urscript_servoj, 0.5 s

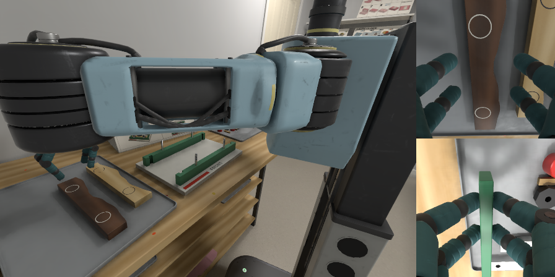R joints 25 128 -55 129 106 -52 25, 270 -460 84, 0 0 -100, 96 -30 0, 5, tips 19 -10 129, 19 11 131, -19 11 131, -19 -10 130. L joints 89 47 -90 75 -90 88 -73, 562 293 109, 0 -1 -100, -20 -98 1, 51, tips 19 33 131, 19 -34 131, -19 -34 131, -19 34 131. Torso joints 705. Base. Camera 76 521 376, 38 -84 -39, -90 -43 4
servoj([0.4368, 2.2304, -0.9565, 2.2537, 1.8474, -0.9045, 0.4400]) # right
rq_move(244) # right
set_thumb([0.019, -0.010, 0.129]) # right
set_index([0.019, 0.011, 0.131]) # right
set_middle([-0.019, 0.011, 0.131]) # right
set_ring([-0.019, -0.010, 0.130]) # right
servoj([1.5474, 0.8119, -1.5750, 1.3081, -1.5730, 1.5391, -1.2734]) # left
rq_move(139) # left
set_thumb([0.019, 0.033, 0.131]) # left
set_index([0.019, -0.034, 0.131]) # left
set_middle([-0.019, -0.034, 0.131]) # left
set_ring([-0.019, 0.034, 0.131]) # left
set_torso([0.705])
set_base([0.000, 0.000, 0.0000])

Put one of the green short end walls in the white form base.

servoj([0.4615, 2.2176, -0.9711, 2.2534, 1.8304, -0.9205, 0.4480]) # right
rq_move(255) # right
set_thumb([0.019, 0.018, 0.111]) # right
set_index([0.019, -0.031, 0.095]) # right
set_middle([-0.019, -0.031, 0.095]) # right
set_ring([-0.019, 0.031, 0.096]) # right
servoj([1.5461, 0.8139, -1.5765, 1.2989, -1.5770, 1.5377, -1.2642]) # left
rq_move(138) # left
set_thumb([0.019, 0.034, 0.130]) # left
set_torso([0.706])
set_base([0.000, 0.000, 0.0003])
